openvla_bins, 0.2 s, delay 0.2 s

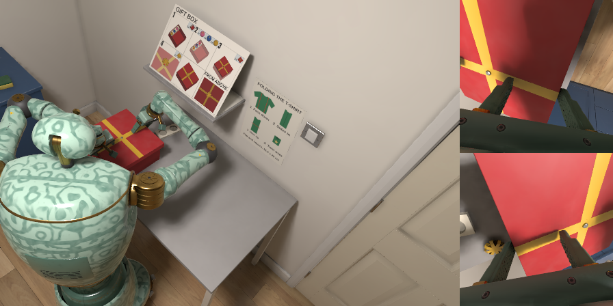R -406 -114 1520, -61 50 62, -52 34 -78, 71. L -534 -22 1415, -16 20 97, -77 58 -25, 71. Base. Camera 2097, 16 -62 -77

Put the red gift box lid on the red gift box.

128 128 128 128 128 128 162 128 128 128 128 128 128 162 129 127 131
